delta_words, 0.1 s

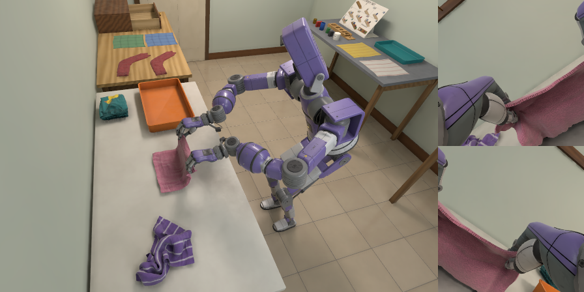R -145 915 957, -54 82 -16, -79 -57 -23, 0, tips 14 43 124, 22 53 126, 2 51 125, -13 47 121. L -87 915 761, -54 82 -16, 79 57 24, 0, tips 15 -43 125, 21 -55 126, 3 -50 126, -13 -47 121. Base. Camera 1034, 4 71 70, 100 -5 0

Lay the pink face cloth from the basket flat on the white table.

R right 10 down 9 away 3t505534481i497477489m502490495r500500500 L right 10 down 9 away 3 tipaway 0t504464482i499523490m502512494r500500500 B500500500
